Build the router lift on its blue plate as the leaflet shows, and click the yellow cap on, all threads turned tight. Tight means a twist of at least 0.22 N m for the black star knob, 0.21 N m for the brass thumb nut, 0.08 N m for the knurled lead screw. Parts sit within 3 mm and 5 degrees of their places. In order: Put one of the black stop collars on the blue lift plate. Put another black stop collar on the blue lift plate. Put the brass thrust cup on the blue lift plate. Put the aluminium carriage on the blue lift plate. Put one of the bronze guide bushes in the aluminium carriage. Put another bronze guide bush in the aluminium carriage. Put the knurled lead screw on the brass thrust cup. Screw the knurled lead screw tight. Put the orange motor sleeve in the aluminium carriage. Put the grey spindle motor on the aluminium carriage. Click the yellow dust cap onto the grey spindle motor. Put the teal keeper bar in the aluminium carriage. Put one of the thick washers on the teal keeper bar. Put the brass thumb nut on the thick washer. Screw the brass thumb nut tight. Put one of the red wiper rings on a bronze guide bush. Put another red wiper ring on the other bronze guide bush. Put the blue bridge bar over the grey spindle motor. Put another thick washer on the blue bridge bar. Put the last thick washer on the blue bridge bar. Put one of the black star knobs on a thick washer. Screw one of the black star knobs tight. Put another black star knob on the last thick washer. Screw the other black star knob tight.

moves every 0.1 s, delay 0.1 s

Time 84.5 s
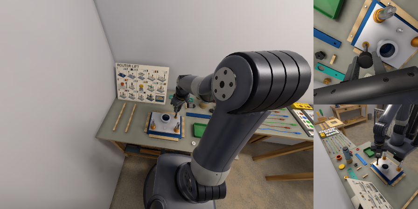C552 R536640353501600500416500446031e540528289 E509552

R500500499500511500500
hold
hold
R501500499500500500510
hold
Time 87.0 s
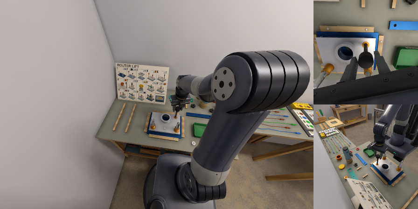C552 R535640353501600499597499526041e540528289 E509552

R501499499500446500500
R501500499500446500500
R500500499500446500500
R500500500500446500500
R501499500500446500500
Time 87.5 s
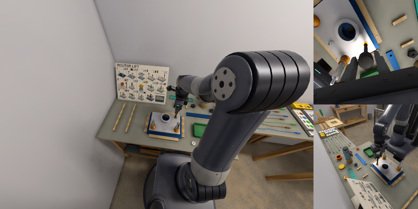C552 R535640353501600500527500596041e540528289 E509552

R501499499500446500500
R501499499500446500500
R500500499500446500500
R500500500500446500500
R500500500500447500500
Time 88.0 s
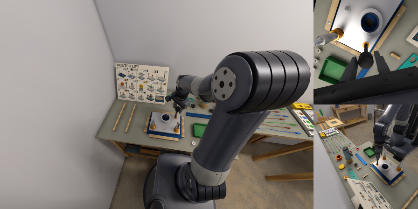C552 R535640353501600499425501566041e540528289 E509552

R501499499500450500460
R501499499500469500500
hold
hold
hold
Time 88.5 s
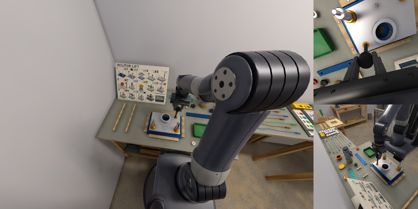C552 R536640353501600499403501523031e540528289 E509552

hold
R501500500500523500500
R501500500500545500500
R500500500500553500500
R501500500500554500500
R501500499500554500500
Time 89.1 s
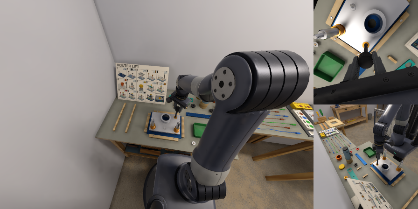C552 R536640353501600499436501577031e540528289 E509552

R501500499500554500500
R501500500500554500500
R501500499500554500500
R501500499500554500500
R501500499500554500500
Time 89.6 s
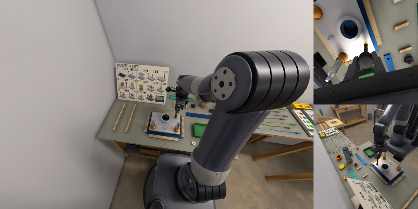C552 R536640353500600499543500590031e540528289 E509552

R501500499500554500500
R501500499500554500500
R501500499500554500500
R501500499500554500500
R501500499500554500500
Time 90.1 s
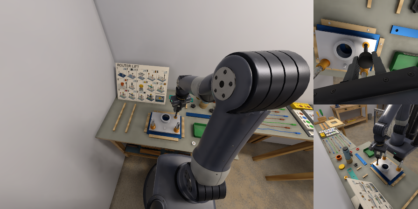C552 R536641353500600500600500510031e540528289 E509552

R500500499500553500500
R500501499500554500500
R501501499500554500500
R501501499500553500500
R500501499500554500500
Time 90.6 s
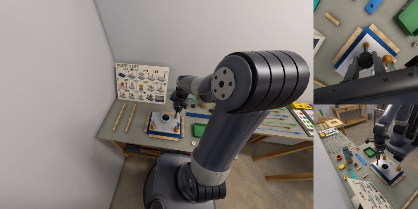C552 R536641353501600500568500427031e540528289 E509552

R500501499500555500500
R500501499500554500500
R500501499500554500500
R500501499500554500500
R500501499500554500500
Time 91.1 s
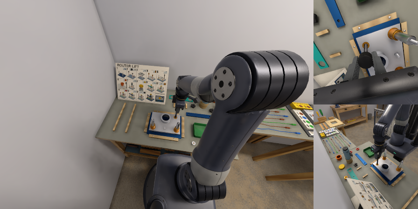C552 R536641353501600500462500407031e540528289 E509552

R500501499500554500500
R500501500500554500500
R500501500500550500500
R500501500500531500500
R500500500500511500500
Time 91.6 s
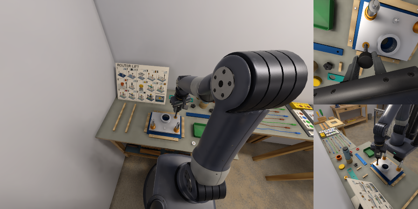C552 R536641353501600499405501470031e540528290 E509552

hold
hold
R500500500500500500510
hold
R501500499
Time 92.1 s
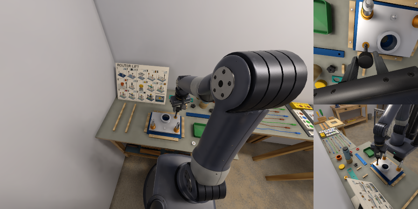C552 R535641354501600499404501472040e540528290 E509552

R501500499
R501500499500496501500
R500500500500477500500
R501499500500456500500
R500499499500447500500
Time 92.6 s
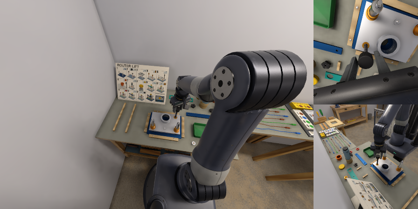C552 R536641354501600499419500441041e540528290 E509552

R501499499500446500500
R501500499500447500500
R501500500500446500500
R500500499500446500500
R500499499500447500500
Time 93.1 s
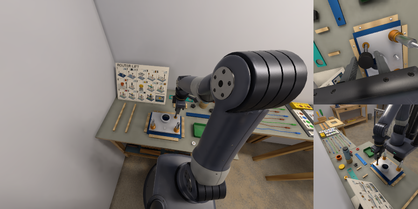C552 R536641354501600500499500400041e540528290 E509552

R501499499500447500500
R501500500500446500500
R500500500500446500500
R500500499499446500500
R501499499499446500500
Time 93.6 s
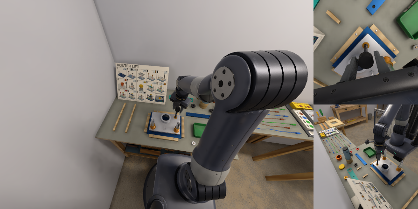C552 R535641353501600499590499456041e540528290 E509552

R501499500500446500500
R500500500500445500500
R500500499500447500500
R501500499500446500500
R501499499500446500500
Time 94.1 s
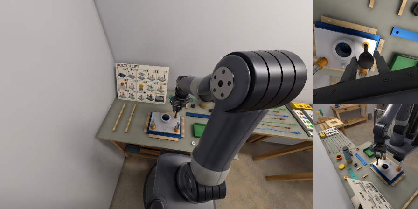C552 R535641353501600500589499545041e540528290 E509552

R501499499500446500500
R500500500500446500500
R500500500500446500500
R501500500500446500500
R501499499500446500500
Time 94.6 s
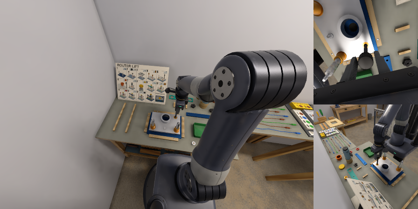C552 R536641354501600500497500600041e540528290 E509552

R500499499500446500500
R500500499500447500500
R501500499500446500500
R501500499500446500500
R501499500500450500460
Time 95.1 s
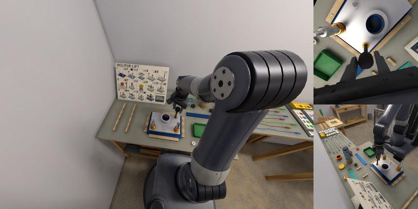C552 R536641353501600499413501549041e540528290 E509552

R500499500500469500500
R500500499500489500500
R500500499
hold
hold
R501500499500523500500
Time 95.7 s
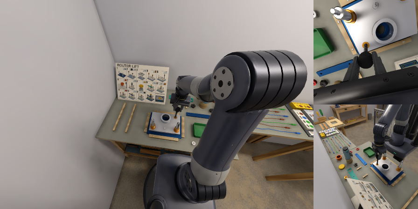C552 R536641353501600499403501523031e540528290 E509552

R501500499500546500500
R500500499500554500500
R500500499500553500500
R500500499500554500500
R500500499500554500500
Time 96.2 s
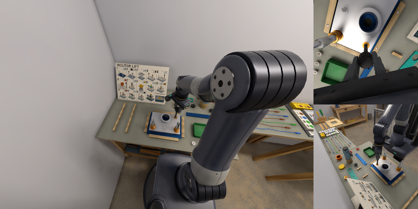C552 R536641353501600499463501593031e540528290 E509552

R500500499500554500500
R500500499500554500500
R500500499500554500500
R500500500500553500500
R500500500500554500500
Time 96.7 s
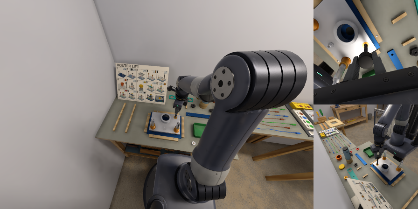C552 R536641353501600499560500580031e540528290 E509552

R500500500500555500500
R500500500500554500500
R501500500500553500500
R501500500500554500500
R501500500500554500500
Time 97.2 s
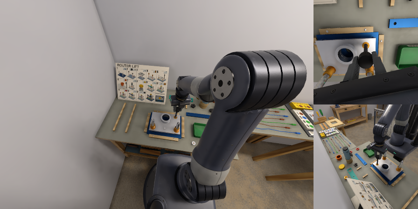C552 R536642353500600500600500500031e540528290 E509552

R500500500500554500500
R501500499500554500500
R501500499500554500500
R501500500500554500500
R501500499500553500500
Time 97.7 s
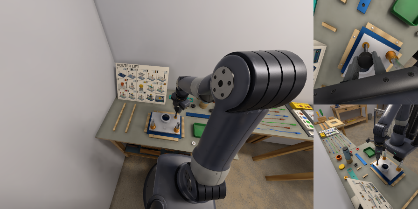C552 R536642353501600500551500414031e540528290 E509552

R501500499500554500500
R501500499500555500500
R501500499500554500500
R501501499500553500500
R501501499500553500500
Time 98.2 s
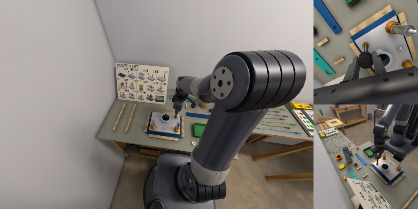C552 R536642353501600500444500417031e540528290 E509552

R501501499500554500500
R501501499500550500500
R501500499500532500500
hold
hold
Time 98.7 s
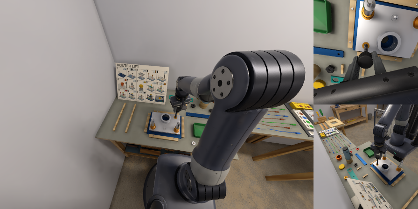C552 R536642353501600500404501471031e540528290 E509552

hold
R501500499500500500510
hold
hold
hold
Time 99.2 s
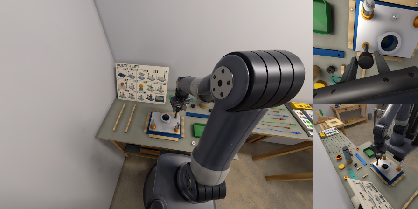C552 R536642353501600500404501472041e540528290 E509552

R500500500500487500500
R500500500500465500500
R500499499500451500500
R500499499500446500500
R501500499500445500500
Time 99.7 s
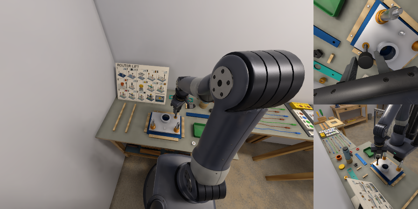C552 R535642353501600500433500426041e540528290 E509552

R501500500500445500500
R501499500500445500500
R500499500500446500500
R500500499500445500500
R501500499499445500500
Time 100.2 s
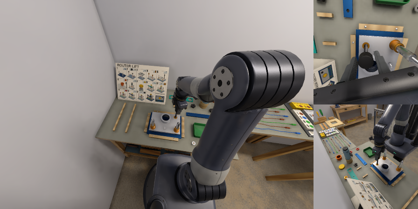C552 R535642353501600500541500409041e540528290 E509552

R501499499499445500500
R500499500500446500500
R500500499500446500500
R501500499500445500500
R501500499500445500500
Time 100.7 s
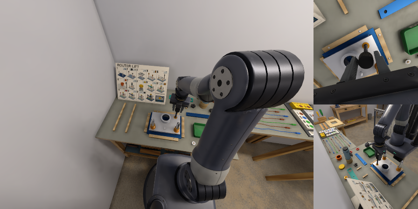C552 R535642353501600499598499479041e540528290 E509552

R501499500500446500500
R500499500500445500500
R500500499500445500500
R501500499500445500500
R501499500500445500500
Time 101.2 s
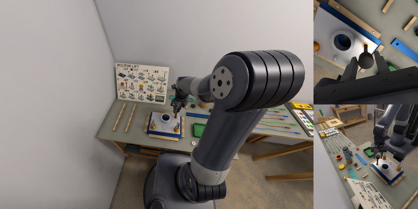C552 R536642353501600500559500581041e540528290 E509552

R500499500500445500500
R500500499500445500500
R501500499500445500500
R501500499500445500500
R501499499500445500500
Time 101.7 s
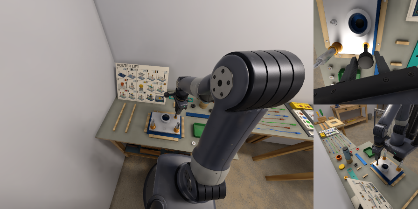C552 R536642353501600500460501591041e540528290 E509552

R500499499500446500500
R500500500500446500500
R501500500500446500500
R501499500500457500460
R501499499500479500500
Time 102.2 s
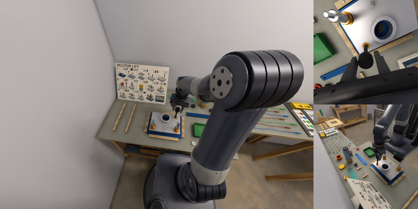C552 R536642353501600499403501525041e540528291 E509552

hold
hold
hold
hold
hold
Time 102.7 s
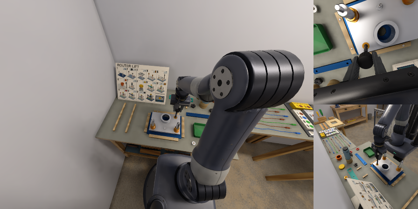C552 R536642353501600499401501514031e540528290 E509552

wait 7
R501500499500523500500
R501500499500546500500
R501500499500554500500
R501500499500554500500
R501500499500554500500
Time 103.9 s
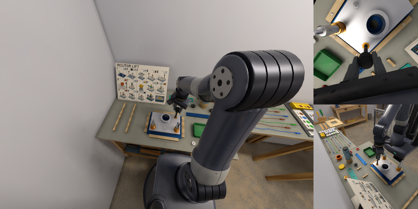C552 R536642353500600499438501578031e540528290 E509552

R501500499500554500500
R501500499500555500500
R502500499500554500500
R502500499500554499500
R501500499500554499500
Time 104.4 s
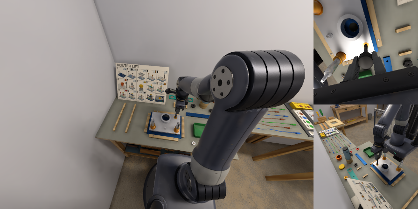C552 R536642353500600499535500594031e540528290 E509552

R501500499500555500500
R501500499500554500500
R501500499500554500500
R501500499500554500500
R501500499499554500500
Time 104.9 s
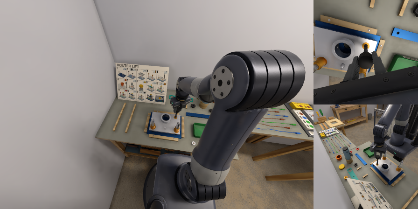C552 R536643353500600500598500518031e540528290 E509552

R501500499499555500500
R501500499500555500500
R501500499500554500500
R501500499499554500500
R501501499499554500500
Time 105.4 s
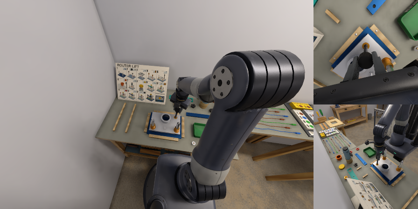C552 R536643353501600500572499431031e540528290 E509552

R501501499500554500500
R501501499500554500500
R501501499500554500500
R501500499500554500500
R501500499500555500500
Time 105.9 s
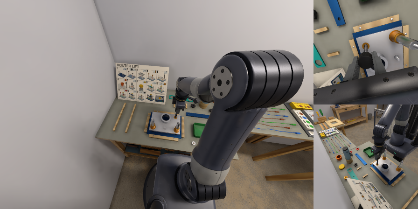C552 R536643353501600500470500405032e540528291 E509552

R500501500500553500500
R500500501500533501500
R501499500500512500500
R501499500
R501499500500502500500
